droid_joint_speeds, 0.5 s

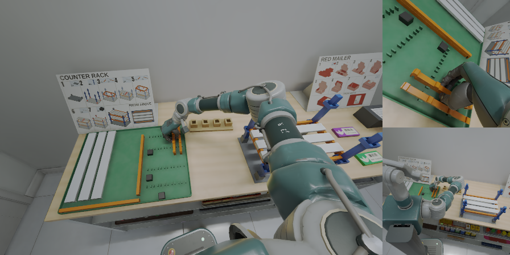R joints 77 32 -111 72 114 -39 -52, 571 -80 876, -3 -14 -99, 21 97 -15, 7, tips 15 35 124, 24 56 125, 6 57 124, -10 40 64, -21 39 57. Torso joints 820. Base. Head -19 52. Camera 126 -28 1534, 58 -20 -79, -32 -95 0

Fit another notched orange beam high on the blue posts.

[0.12, 0.05, -0.03, 0.11, 0.02, -0.04, 0.06, 1.00, 0.000, 0.000, 0.000, 0.000, 0.000, 0.000, 0.000, 0.000, 0.000, 0.000, 0.000, -0.008, 0.000, 0.001, -0.007, 0.000, 0.000, 0.000, 0.000, 0.00, 0.00]
